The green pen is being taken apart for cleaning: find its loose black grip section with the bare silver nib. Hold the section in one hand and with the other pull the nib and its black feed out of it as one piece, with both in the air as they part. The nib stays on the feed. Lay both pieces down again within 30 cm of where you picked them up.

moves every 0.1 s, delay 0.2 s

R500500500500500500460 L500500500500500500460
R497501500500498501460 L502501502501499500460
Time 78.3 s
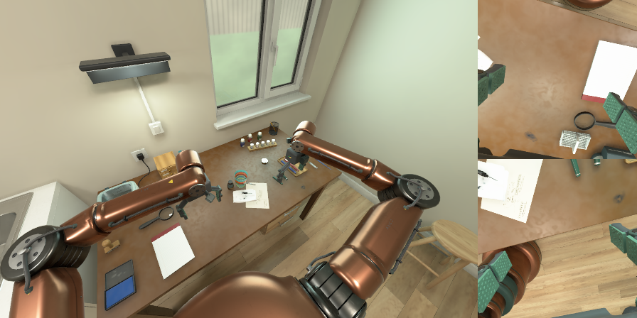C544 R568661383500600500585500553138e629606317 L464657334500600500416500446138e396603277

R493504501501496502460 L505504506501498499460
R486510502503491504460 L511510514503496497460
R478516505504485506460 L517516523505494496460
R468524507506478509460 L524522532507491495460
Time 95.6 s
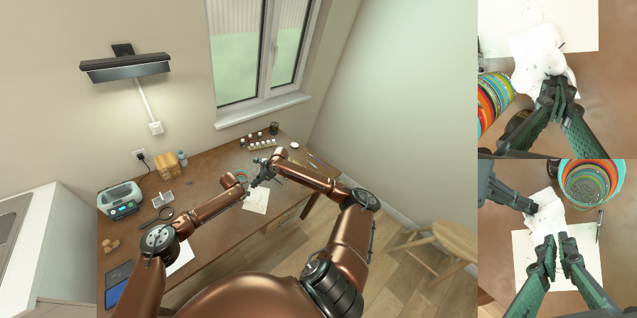C544 R524694392460591505513500599007e618641329 L500715383514595528441531425000e440639292

hold
hold
hold
hold
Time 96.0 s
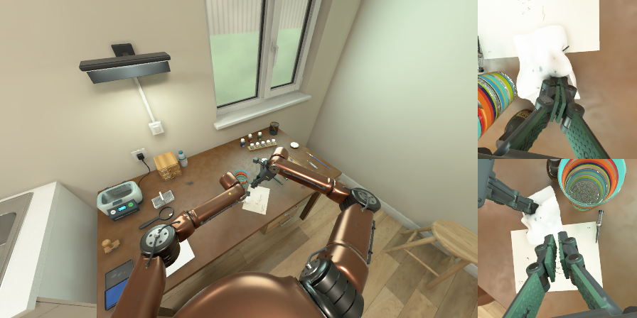C544 R524694392460591505513500599007e618641329 L500715383514595528441531425000e440639292

hold
hold
hold
hold
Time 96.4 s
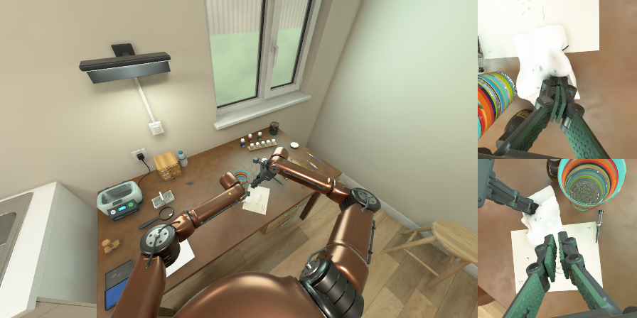C544 R524694392460591505513500599007e618641329 L500715383514595528441531425000e440639292

hold
hold
hold
hold
hold
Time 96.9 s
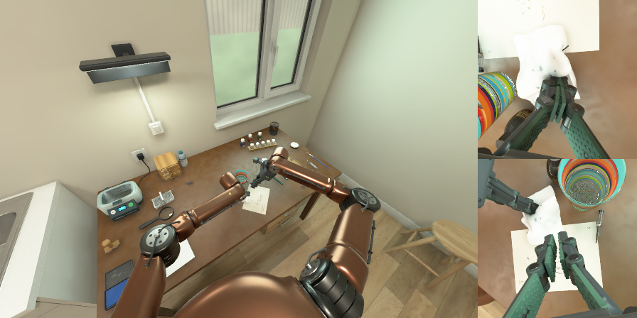C544 R524694392460591505513500599007e618641329 L500715383514595528441531425000e440639292

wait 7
R498503499500499498526 L499503499
R496507499500498495500 L499499498
R494512497500496491500 L497493497
R492515497499496489500 L495487496
R491516495499495487500 L494481494500502502500
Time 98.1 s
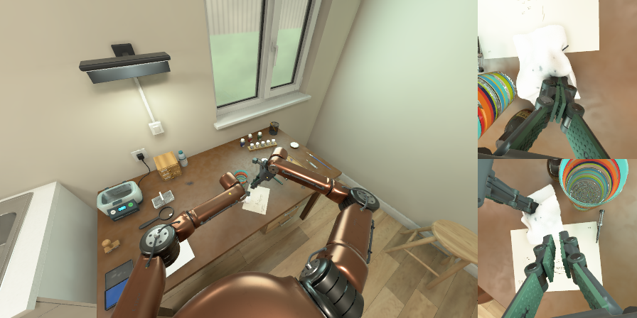C544 R523696391463593505512500599017e615642331 L500715383514595527441530425000e439639291

R491517495499495487500 L492479491499505505500
R491518496500495486500 L490479487498509509500
R491518496500495487500 L489479483498512512500e494477503
R492518496500496488500 L488479480498513515500
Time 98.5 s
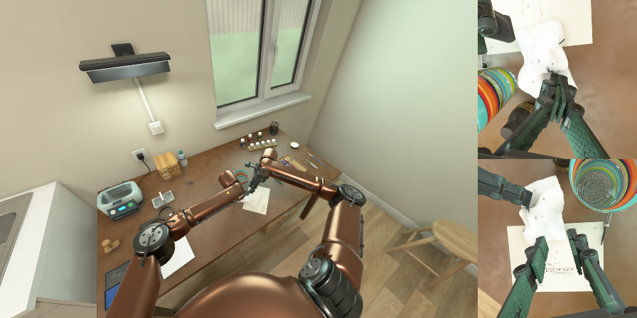C544 R521702390478598502505500600033e606645337 L497708380512596527437528427000e435635292

R494518496500496491500 L488478479498514516500
R496520497500498494500 L488479479497514516500
R498521499 L488480481497513514500
R500518499500500499500 L490484484498511512500
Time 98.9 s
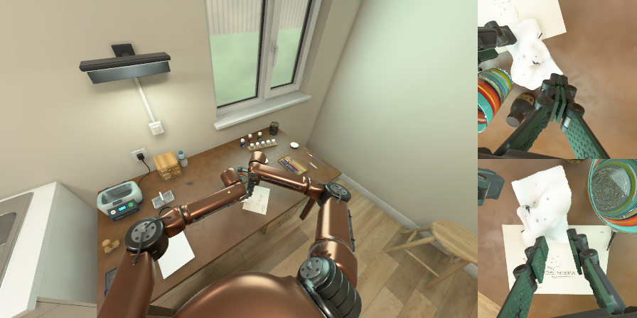C544 R518709389492600500500500600033e599649341 L493701374498597524422514439000e433626293

R500514499 L493488489498508509500
R500507499 L497494493
R500503500
hold
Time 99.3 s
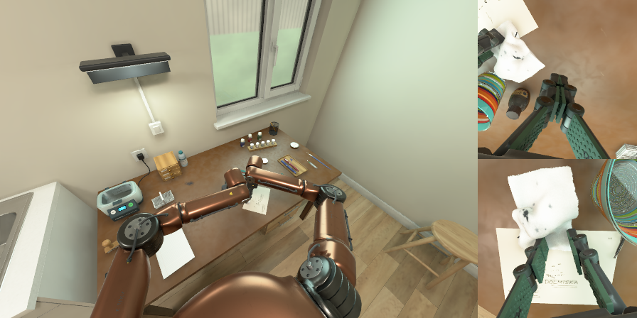C544 R517715389493600500499500600033e598651341 L490696369488597523414501449000e432621293

L499500500500500500500
R500502500500500500490
R500502500500500500490
R500502500500500500490 L500500500
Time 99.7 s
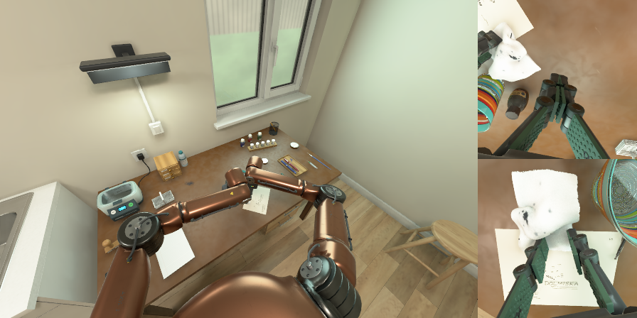C544 R518715389493600500499500600033e598651341 L490695368487597522414500450000e432621293

R500502500501500500490
R500501500501500500490
R500501499500500500490
R500501500500500500493
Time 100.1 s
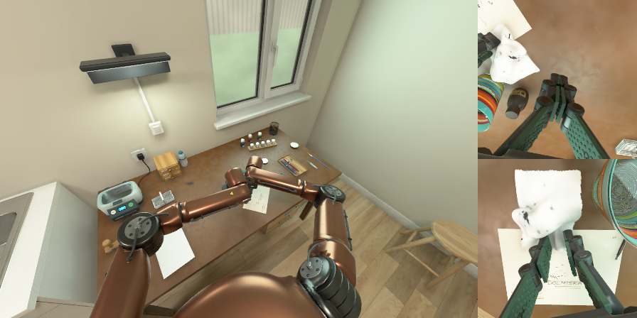C544 R517715389493600500499500600016e598651341 L490695368487597522414500450000e432621293

R500500500500500500495
R500500500
hold
hold
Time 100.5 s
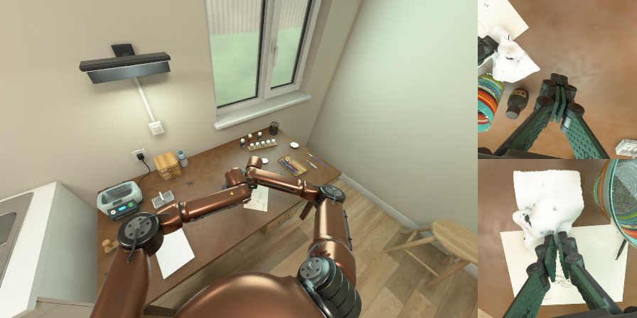C544 R517716389493600500499500600002e597651341 L490695368487597522414500450000e432621293

hold
hold
hold
hold
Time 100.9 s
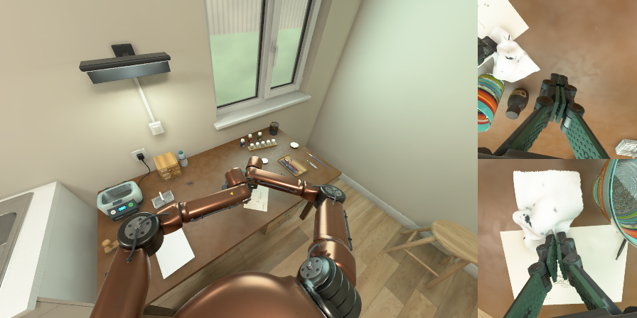C544 R518716389493600500499500600002e598651341 L490695368487597522414500450000e432621293

hold
hold
hold
hold
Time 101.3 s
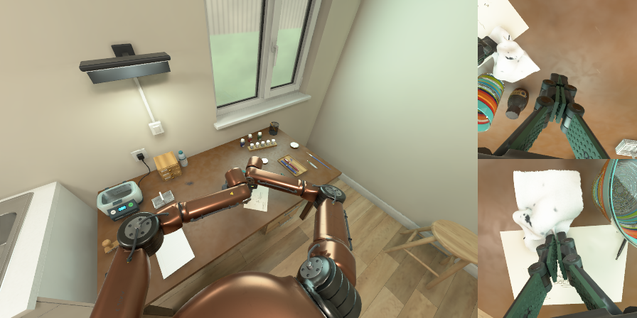C544 R518715389493600500499500600002e598651341 L490695368487597522414500450000e432621293

hold
hold
hold
hold
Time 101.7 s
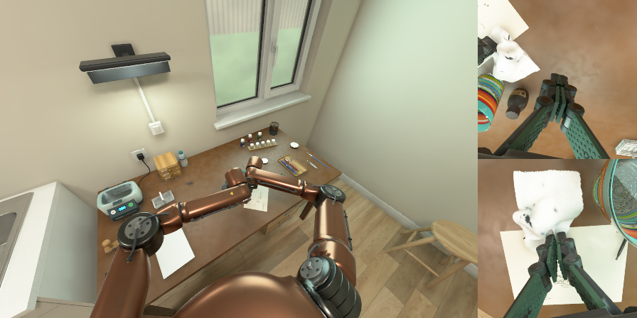C544 R518715389493600500499500600002e598651341 L490695368487597522414500450000e432621293

hold
hold
hold
hold
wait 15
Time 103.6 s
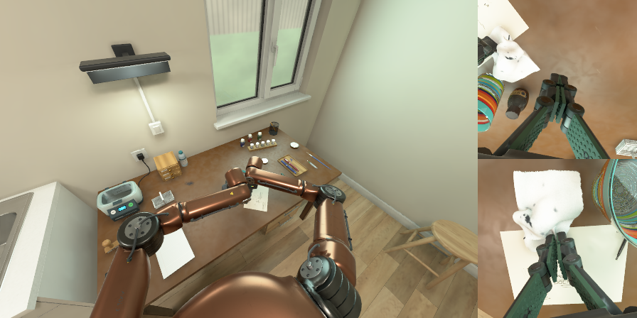C544 R518716389493600500499500600002e598651341 L490695368487597522414500450000e432621293

hold
hold
hold
hold
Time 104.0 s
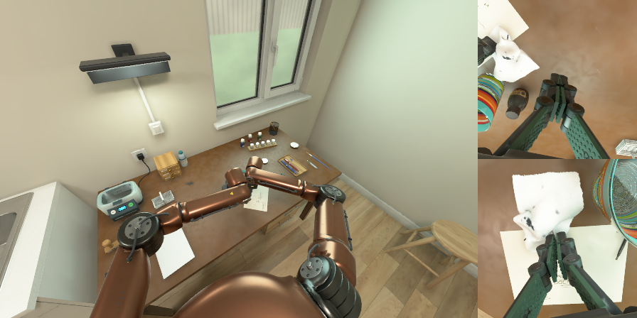C544 R518716389493600500499500600002e598651341 L490695368487597522414500450000e432621293

hold
hold
hold
hold
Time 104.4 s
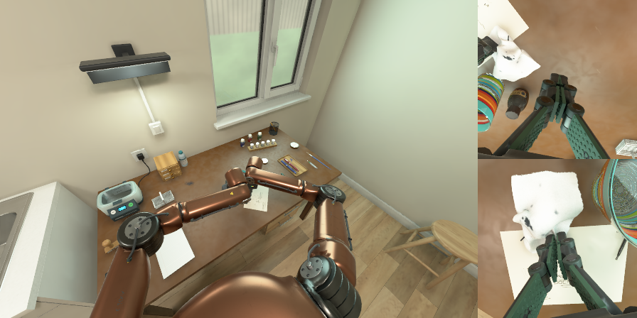C544 R518716389493600500499500600002e598651341 L490695368487597522414500450000e432621293

hold
hold
hold
hold
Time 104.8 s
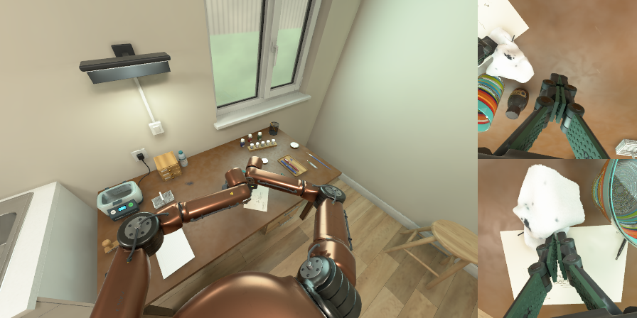C544 R518716389493600500499500600002e598651341 L490695368487597522414500450000e432621293

R499498499
R499495499
R498489499
R498482500
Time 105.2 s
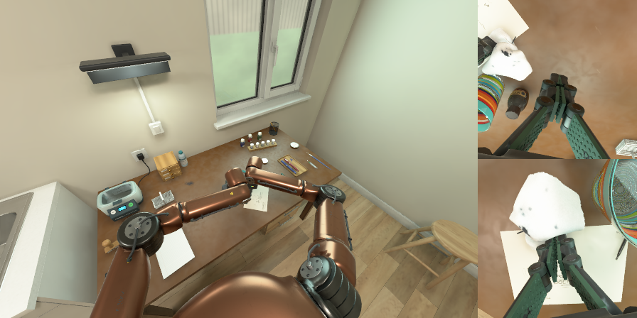C544 R517715389493600500499500600002e598651341 L490695368487597522414500450000e432621293

R497476499
R496473499
R496472498
R496471499
